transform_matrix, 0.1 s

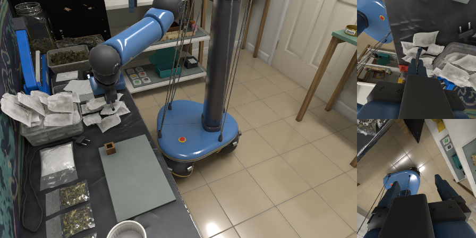R 348 -318 163, 9 -1 -100, -9 -100 0, 94. L 364 503 116, 17 -46 -87, 94 35 0, 6. Base. Camera 176 1157 595, -5 -75 -66, -100 6 1
right matrix: 0.992 -0.087 0.089 0.348 -0.087 -0.996 -0.009 -0.318 0.090 0.001 -0.996 0.163; gripper: 0.094
left matrix: -0.305 0.936 0.174 0.364 0.813 0.351 -0.464 0.503 -0.496 0.000 -0.868 0.116; gripper: 0.006
base: 0.000 0.000 0.000

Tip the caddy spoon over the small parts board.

right matrix: 0.992 -0.087 0.091 0.346 -0.087 -0.996 -0.013 -0.316 0.092 0.005 -0.996 0.164
left matrix: -0.304 0.936 0.176 0.363 0.811 0.351 -0.468 0.506 -0.500 0.000 -0.866 0.115; gripper: 0.000
base: -0.016 0.025 0.000
